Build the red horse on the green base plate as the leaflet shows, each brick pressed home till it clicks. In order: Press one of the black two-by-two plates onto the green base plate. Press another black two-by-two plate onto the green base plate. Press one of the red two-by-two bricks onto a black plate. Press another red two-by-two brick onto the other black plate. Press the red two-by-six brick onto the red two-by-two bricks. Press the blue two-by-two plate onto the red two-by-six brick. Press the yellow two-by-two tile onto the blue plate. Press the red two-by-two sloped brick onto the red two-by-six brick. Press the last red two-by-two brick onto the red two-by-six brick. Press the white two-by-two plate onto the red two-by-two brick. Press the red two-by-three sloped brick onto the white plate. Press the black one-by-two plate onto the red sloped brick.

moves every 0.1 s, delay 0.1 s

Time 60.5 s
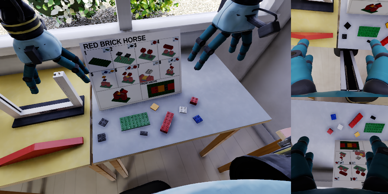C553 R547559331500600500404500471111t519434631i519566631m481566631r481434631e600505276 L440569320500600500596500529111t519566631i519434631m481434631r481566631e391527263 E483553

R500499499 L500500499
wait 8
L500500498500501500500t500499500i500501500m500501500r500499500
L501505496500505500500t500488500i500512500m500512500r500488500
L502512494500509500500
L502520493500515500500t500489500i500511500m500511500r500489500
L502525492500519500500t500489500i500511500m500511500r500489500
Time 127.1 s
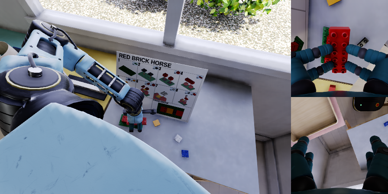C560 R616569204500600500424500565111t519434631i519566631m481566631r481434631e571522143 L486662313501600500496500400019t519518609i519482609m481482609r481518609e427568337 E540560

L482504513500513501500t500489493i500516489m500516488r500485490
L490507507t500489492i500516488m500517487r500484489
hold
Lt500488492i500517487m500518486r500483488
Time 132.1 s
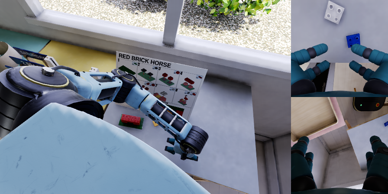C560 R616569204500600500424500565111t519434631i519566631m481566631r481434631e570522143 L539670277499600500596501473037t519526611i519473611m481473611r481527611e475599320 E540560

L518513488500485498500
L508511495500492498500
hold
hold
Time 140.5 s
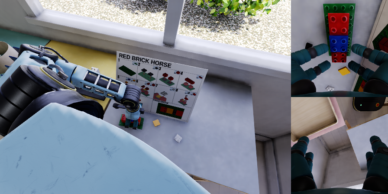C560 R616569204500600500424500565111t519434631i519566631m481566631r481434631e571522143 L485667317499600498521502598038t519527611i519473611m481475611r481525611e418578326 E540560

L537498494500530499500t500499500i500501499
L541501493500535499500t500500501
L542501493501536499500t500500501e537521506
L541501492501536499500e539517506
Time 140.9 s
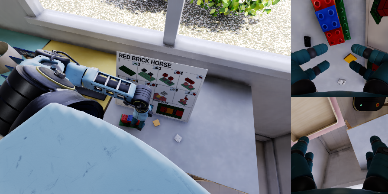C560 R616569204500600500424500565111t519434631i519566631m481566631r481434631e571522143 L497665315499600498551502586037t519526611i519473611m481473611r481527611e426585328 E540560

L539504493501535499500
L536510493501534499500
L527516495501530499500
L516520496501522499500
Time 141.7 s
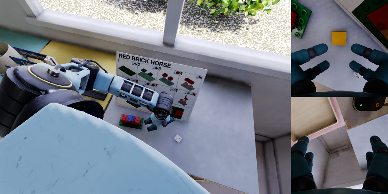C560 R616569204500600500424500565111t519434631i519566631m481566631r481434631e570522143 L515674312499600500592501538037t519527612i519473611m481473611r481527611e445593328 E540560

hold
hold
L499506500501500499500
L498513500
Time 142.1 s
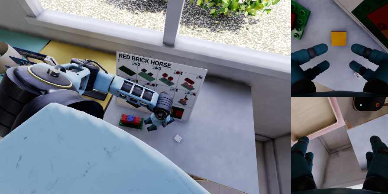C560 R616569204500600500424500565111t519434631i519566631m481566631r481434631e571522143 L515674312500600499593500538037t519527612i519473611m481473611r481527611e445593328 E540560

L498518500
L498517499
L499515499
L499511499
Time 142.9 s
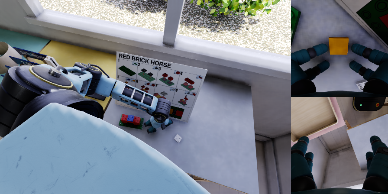C560 R616569204500600500424500565111t519434631i519566631m481566631r481434631e571522143 L515682312500600500593499538037t519527612i519473611m481473611r481527611e446596326 E540560

Lt500497497i500504498m500504498r500496498
Lt500491497i500510498m500510498r500490498
Lt500491498i500510498m500510498r500490498
Li500506499m500508499r500494499
Lt500495500i500505500m500505500r500494500
Lt500499500i500501500m500501500r500499500
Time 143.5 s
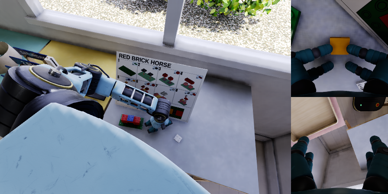C560 R616569204500600500424500565111t519434631i519566631m481566631r481434631e571522143 L515682312501600500593499538020t519518609i519482609m481482609r481518609e446596326 E540560

Lt500495497i500508496m500506497r500493496
Lt500491493i500514490m500511491r500488491
Lt500488491i500518486m500515488r500485488
Lm500511491r500489491
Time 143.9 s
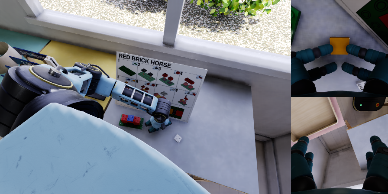C560 R616569204500600500424500565111t519434631i519566631m481566631r481434631e571522143 L515682312500600500593499538019t519518609i519482609m481491604r481509604e446596326 E540560

Lt500486491i500520486m500506497r500494497
L499499500
L499497500
L499490500500499500500
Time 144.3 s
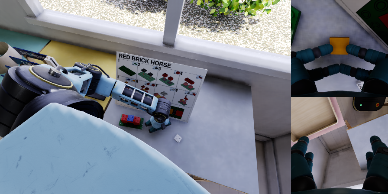C560 R616569204500600500424500565111t519434631i519566631m481566631r481434631e571522143 L515682312500600500593500538019t519517609i519482610m481494603r481506603e446596326 E540560

L497482500500496500500
L492470500500486500500t500489492i500520484m500504497r500496497
L485462502500475500500i500519485m500503498r500497498
L473461504500466500500t500490493
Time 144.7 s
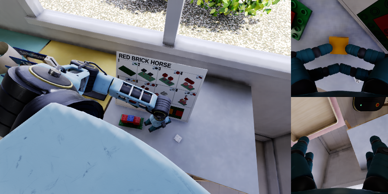C560 R616570204500600500424500565111t519434631i519566631m481566631r481434631e570522143 L514675312500600500588499547019t519517609i519481611m481494603r481506603e444594327 E540560

L462465506500462500500t500490494i500518486m500503499r500498499
L454472507500461500500t500491494
L449477507499461500500m500502498
L449480507499463500500m500502498
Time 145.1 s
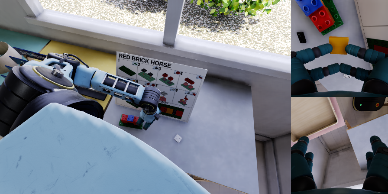C560 R616569204500600500424500565111t519434631i519566631m481566631r481434631e571522143 L501663314501600501559499580019t519517609i519481611m481494604r481506604e431587328 E540560

L453483506499465500500
L464493505500473501500
L476504503500482501500
L488507502500491501500
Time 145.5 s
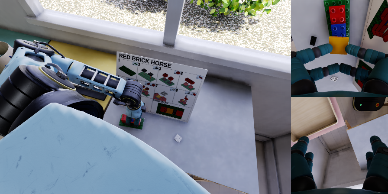C560 R616569204500600500424500565111t519434631i519566631m481566631r481434631e571522143 L486658316501600501524499597019t519517609i519481611m481494604r481506604e417575327 E540560

L495505501
hold
hold
Lt500491495
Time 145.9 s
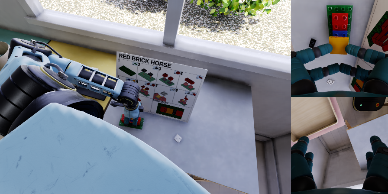C560 R616569204500600500424500565111t519434631i519566631m481566631r481434631e571522143 L484660317500600501519499598019t519517609i519481611m481494604r481506604e415573327 E540560

L499500500499500500500
L499505501496499501500
L499511502494498502500
L499514502t500491495m500502499
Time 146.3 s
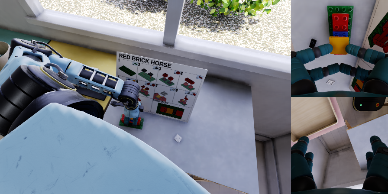C560 R616569204500600500424500565111t519434631i519566631m481566631r481434631e571522143 L484661317499600498519502598019t519517610i519481611m481494604r481506604e415574327 E540560

L499513501
L499510500i500517487r500498499
L499507500i500516487
L499505499
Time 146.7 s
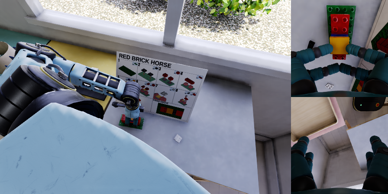C560 R616569204500600500424500565111t519434631i519566631m481566631r481434631e571522143 L484665317498600495517505598019t519518610i519482610m481494604r481506604e417576326 E540560

hold
L499503500t500491494i500515489m500501499r500499499
L500503500
L500504500
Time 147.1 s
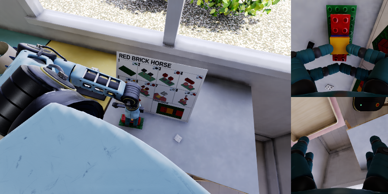C560 R616569204500600500424500565111t519434631i519566631m481566631r481434631e571522143 L484667317498600495517505598019t519518611i519482610m481494604r481506604e417577326 E540560

L500505500
L500506500t500490494i500516488m500502498r500498498
L500507500t500489493m500503497r500497497
L500508500i500517487m500504497r500496497
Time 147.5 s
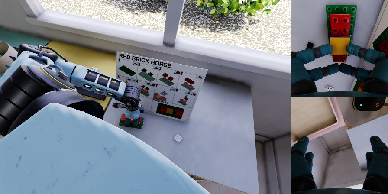C560 R616569204500600500424500565111t519434631i519566631m481566631r481434631e571522143 L484668318498600495517505598019t519518610i519482609m481494604r481506604e417578327 E540560

L499509500t500488493i500518486r500496497
Lt500488493i500520484m500505496r500495496
Lt500488492i500520486m500506496
Lr500495496
hold
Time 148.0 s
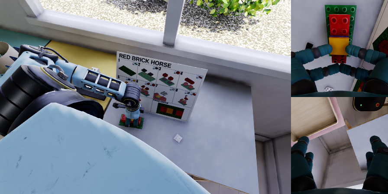C560 R616570204500600500424500565111t519434631i519566631m481566631r481434631e571522144 L484668318498600496518504598019t519517608i519481609m481495603r481506603e418578327 E540560

hold
L499502499t500493497i500511494m500503498r500497498
L499498499t500500501i500500501m500500499r500500499
L499496499t500502500i500498500m500498500r500502500
L500494500499502499500t500505500i500495500m500496500r500504500
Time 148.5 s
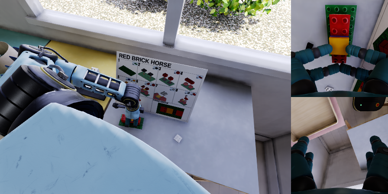C560 R616569204500600500424500565111t519434631i519566631m481566631r481434631e571522143 L484668317498600495518505598020t519517608i519481610m481494603r481507604e417578326 E540560

L501485502499513500500t500509502i500492502m500486503r500514503
L503476504500525500500m500483506r500516506
L505470509500535500500t500505502m500485506r500515506
L508469513500540500500m500490505
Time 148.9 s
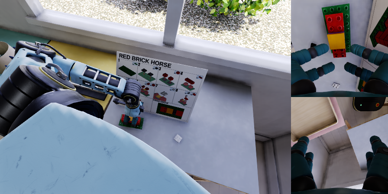C560 R616569204500600500424500565111t519434631i519566631m481566631r481434631e571522143 L485662318497600495536505593035t519525610i519474611m481481607r481519607e417576327 E540560

L509469516499542500500t500501501r500506503
L510468517499543501500
L510468517499543500500m500498501
L510468516499543500500
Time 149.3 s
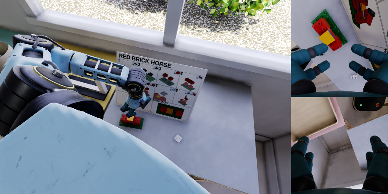C560 R616569204500600500424500565111t519434631i519566631m481566631r481434631e571522143 L488651324495600496577506564037t519527611i519473612m481474611r481526611e418572330 E540560

L510468517499542500500
L510468517499542500500e507490509
L511468517499543500500
L511469517499543500500
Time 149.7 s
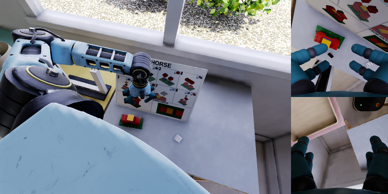C560 R616569204500600500424500565111t519434631i519566631m481566631r481434631e571522143 L492639330494600498598507517037t519527611i519473612m481473611r481527611e420569332 E540560

L512469516499543500500
L513469517499542499500
L514470517499542499500
L515471517499542499500
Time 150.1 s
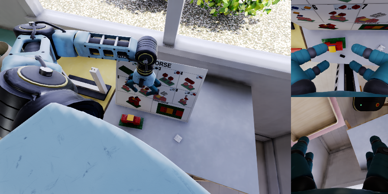C560 R616569204500600500424500565111t519434631i519566631m481566631r481434631e571522143 L496628336494600500593506465037t519527611i519473612m481473611r481527611e423567335 E540560

L517472516499543499500
L519472516499543499500
L521474516499543499500
L523476517499542499500
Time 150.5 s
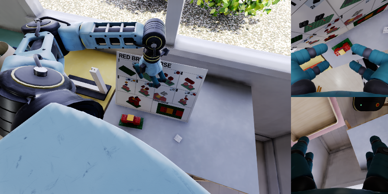C560 R616569204500600500424500565111t519434631i519566631m481566631r481434631e571522143 L503618342495600501563504423037t519527611i519473612m481473611r481527611e428566338 E540560

L525479517499542499500
L526481518499542499500
L527483518499543499500
L528485519499543499500
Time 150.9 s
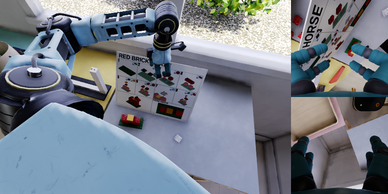C560 R616569204500600500424500565111t519434631i519566631m481566631r481434631e571522143 L512611349497600501517502401037t519527611i519473612m481473611r481527611e437566341 E540560

L528487519499543498500
L529488519499542498500
L529489519499542498500
L527491518499539498500
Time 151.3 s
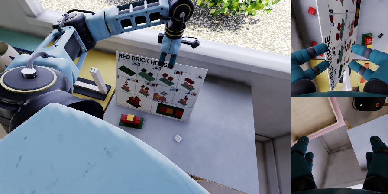C560 R616569204500600500424500565111t519434631i519566631m481566631r481434631e570522143 L523606355499600500465500406037t519527611i519473612m481473611r481527611e447565343 E540560

L518494512500527499500
L508497506500514499500
L501499501
hold
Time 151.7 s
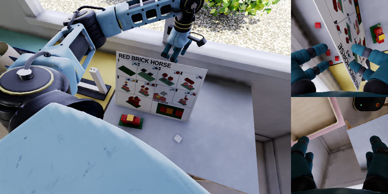C560 R615569204500600500424500565111t519434631i519566631m481566631r481434631e570522143 L529605359500600499438499421037t519527611i519473612m481473611r481527611e455564344 E540560

hold
B501500500
B507502500
B519506500
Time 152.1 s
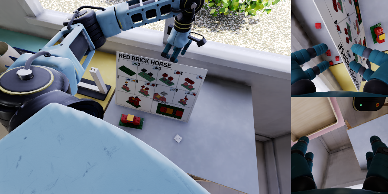C560 R616569204500600500424500565111t519434631i519566631m481566631r481434631e570522143 L529604360500600500438500421037t519527611i519473612m481473611r481527611e455564344 E540560

B532509500
B541512499
B546513499
B546513500
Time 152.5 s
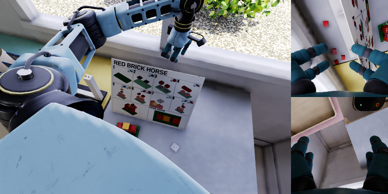C560 R616569205500600500424500565111t519434631i519566631m481566631r481434631e570522141 L529604360500600500438500421037t519527611i519473612m481473611r481527611e454564343 E540560

B541511500
B531509499
B519506499
L497497495501500500500
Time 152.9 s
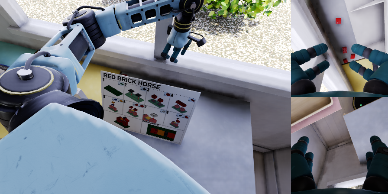C560 R615569203500600500424500565111t519434631i519566631m481566631r481434631e568521140 L528605358500600499438499421037t519527611i519473612m481473611r481527611e453564341 E540560

L497497496
hold
hold
hold
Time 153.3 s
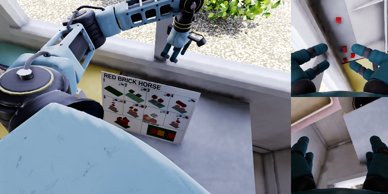C560 R615569204500600500424500565111t519434631i519566631m481566631r481434631e570522143 L529604360500600500438500421037t519527611i519473612m481473611r481527611e455564345 E540560

hold
hold
hold
hold
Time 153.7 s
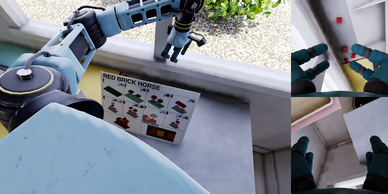C560 R615569204500600500424500565111t519434631i519566631m481566631r481434631e570522142 L529604359500600500438500421037t519527611i519473612m481473611r481527611e455564344 E540560

hold
hold
hold
hold
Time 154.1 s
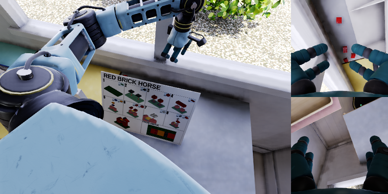C560 R616569204500600500424500565111t519434631i519566631m481566631r481434631e570522143 L529604360500600500438500421037t519527611i519473612m481473611r481527611e455564344 E540560

Le498490502
Le496478504
Le497469505
Le497467504
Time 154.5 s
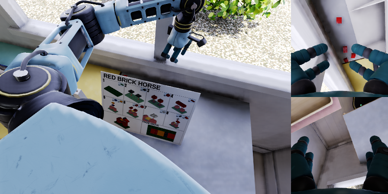C560 R616569204500600500424500565111t519434631i519566631m481566631r481434631e570522143 L529604359500600500438500421037t519527611i519473612m481473611r481527611e455561345 E540560

Le498466503
Re501500500 Le499467501
Le502467500
Le501466498
